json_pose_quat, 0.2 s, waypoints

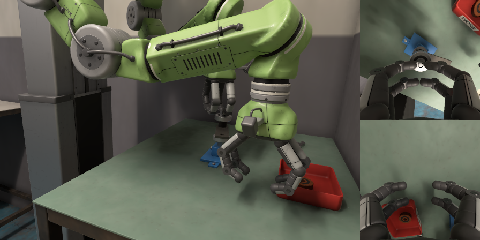R 420 -229 49, 0 1 -100, -94 34 0, 46, tips 18 -31 130, 18 31 131, -18 31 131, -18 -31 130. L 319 -16 118, 0 0 -100, 36 -93 0, 13, tips 19 15 130, 18 -14 131, -18 -9 128, -18 8 128. Base. Camera 373 -645 260, -22 94 -25, 97 24 3
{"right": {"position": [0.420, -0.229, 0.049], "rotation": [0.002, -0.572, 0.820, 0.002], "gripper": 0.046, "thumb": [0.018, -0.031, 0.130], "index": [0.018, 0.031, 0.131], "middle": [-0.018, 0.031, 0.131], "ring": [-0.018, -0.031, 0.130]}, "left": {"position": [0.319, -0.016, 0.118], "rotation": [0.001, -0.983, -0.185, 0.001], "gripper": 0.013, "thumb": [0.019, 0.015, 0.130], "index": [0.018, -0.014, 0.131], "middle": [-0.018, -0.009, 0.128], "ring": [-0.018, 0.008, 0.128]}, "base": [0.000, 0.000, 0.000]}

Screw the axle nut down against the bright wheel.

{"right": {"position": [0.419, -0.229, 0.049], "ring": [-0.018, -0.030, 0.130]}, "left": {"position": [0.319, -0.017, 0.119], "rotation": [0.001, -0.981, -0.192, 0.002], "gripper": 0.014, "thumb": [0.019, 0.017, 0.130], "index": [0.018, -0.015, 0.131], "middle": [-0.018, -0.011, 0.128], "ring": [-0.018, 0.009, 0.128]}}
